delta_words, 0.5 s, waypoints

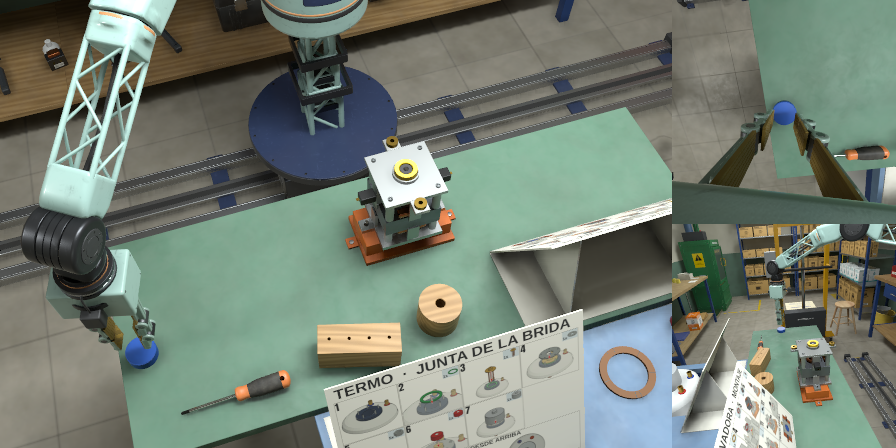R -403 1200 526, 0 100 0, 100 0 4, 41. Base. Camera 1286, -2 85 53, 100 3 0

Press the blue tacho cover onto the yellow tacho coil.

R right 1 down 8 tipaway 0 open 37 B500500500
